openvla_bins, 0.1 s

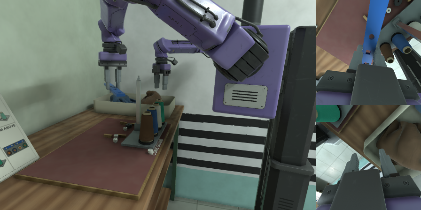R 16 -99 1081, -3 97 23, -69 -19 70, 50. L -167 -71 742, -3 97 23, 92 -6 38, 28. Base. Camera 341, 3 -97 -23

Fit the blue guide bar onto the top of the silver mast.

128 128 128 128 128 128 137 133 120 134 127 142 132 0 128 128 128
